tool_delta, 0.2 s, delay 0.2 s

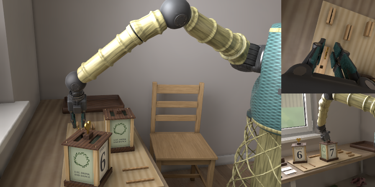R -282 435 1054, -9 93 37, 97 0 23, 26. Base. Camera 1275, 1 26 96, 100 -3 0

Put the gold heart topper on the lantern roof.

R491501519501499500500 B500500500
